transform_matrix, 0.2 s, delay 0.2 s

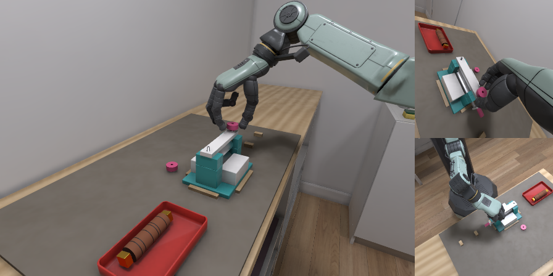R 716 -115 128, 1 -1 -100, 85 53 0, 34, tips 19 30 149, 31 83 150, 8 82 150, -13 49 79. Camera 522 415 334, 41 -82 -41, -89 -46 2
matrix: -0.527 0.850 0.008 0.716 0.850 0.527 -0.011 -0.115 -0.013 0.001 -1.000 0.128; gripper: 0.034; thumb: 0.019 0.030 0.149; index: 0.031 0.083 0.150; middle: 0.008 0.082 0.150; ring: -0.013 0.049 0.079

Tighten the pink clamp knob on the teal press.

matrix: -0.919 0.394 -0.002 0.716 0.394 0.919 0.000 -0.115 0.002 0.000 -1.000 0.128; middle: 0.008 0.082 0.149
